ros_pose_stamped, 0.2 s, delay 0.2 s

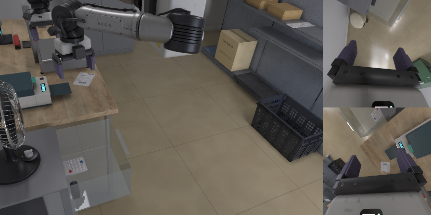R 546 -128 628, -4 35 -94, 89 -41 -19, 94. L 498 332 714, 0 0 -100, -96 -27 0, 94. Base. Camera 598 1116 1169, -38 -69 -61, -91 41 9
right_pose: {position: {x: 0.5457, y: -0.1279, z: 0.6284}, orientation: {x: -0.836, y: -0.520, z: -0.077, w: 0.161}}
right_gripper: {position: 0.0940}
left_pose: {position: {x: 0.4977, y: 0.3319, z: 0.7141}, orientation: {x: -0.797, y: 0.604, z: -0.002, w: 0.000}}
left_gripper: {position: 0.0940}
base: {forward: 0.0000, left: 0.0000, turn_left: 0.000}

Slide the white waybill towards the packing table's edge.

right_pose: {position: {x: 0.5245, y: -0.0883, z: 0.5908}, orientation: {x: -0.822, y: -0.437, z: -0.134, w: 0.339}}
left_pose: {position: {x: 0.4977, y: 0.3319, z: 0.7143}, orientation: {x: -0.797, y: 0.604, z: -0.003, w: 0.000}}
